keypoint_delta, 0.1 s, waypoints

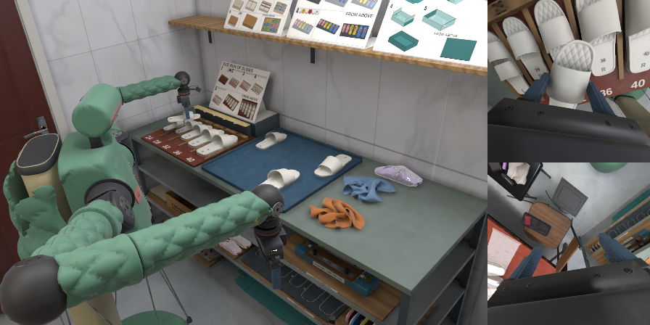R 9 768 797, 0 100 0, -23 0 97, 110. L -392 885 2186, 0 100 0, 18 0 -98, 72. Base. Camera 1043, -4 49 87, 100 8 0

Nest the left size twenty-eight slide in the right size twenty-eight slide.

R501501500 L435500537527501515475501484 B500500501
